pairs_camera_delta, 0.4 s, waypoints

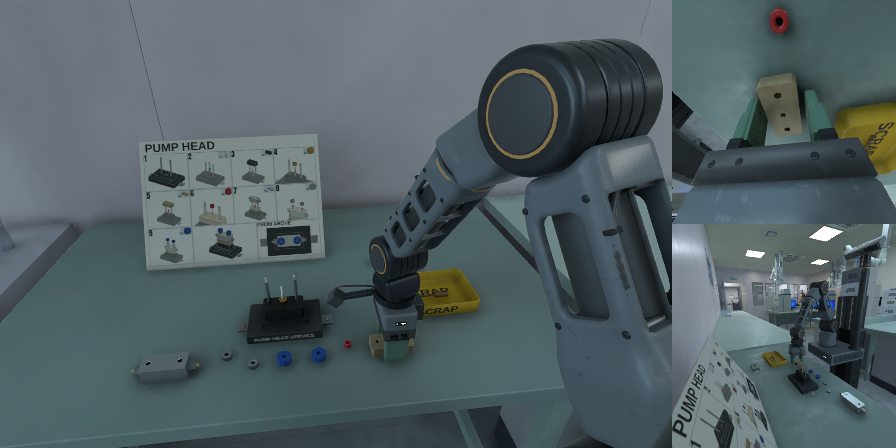R 100 209 697, 2 87 50, -10 -49 86, 48. Base. Camera 544, -2 -87 -49

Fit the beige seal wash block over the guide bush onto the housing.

position x=+0 y=+1 z=+0 grip=-40 | base forward=+0 left=+0 turn_left=+0.0
